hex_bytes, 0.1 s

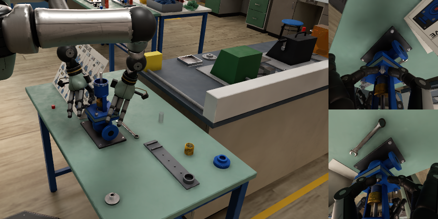R -152 653 1086, -34 94 0, 2 1 -100, 21, tips 0 -23 131, 23 103 129, 0 16 131, -23 101 130. L -270 657 1121, 33 94 -10, 30 -1 96, 17, tips 0 19 129, 23 -102 129, 0 -16 131, -23 -103 129. Base. Camera 778, 4 50 86, 100 -7 0

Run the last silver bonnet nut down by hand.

7E876F80D800800800E028008008008008008008008008008008008007F7803808800800800DD48008008008008008008008008008008008008017FF7FB
